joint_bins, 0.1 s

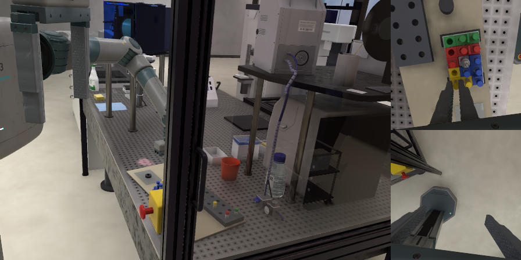R joints 125 50 -81 131 -49 100 -93, 359 -219 1446, 0 0 -100, 0 -100 0, 128. L joints 78 80 -120 109 71 -52 -12, 393 534 931, 0 0 -100, -74 -67 0, 12. Torso joints 930. Base. Camera 623 -692 1597, -11 93 -34, 99 14 7

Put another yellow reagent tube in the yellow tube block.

128 128 128 128 128 128 128 255 128 128 128 128 128 128 128 0 128 128 128 128
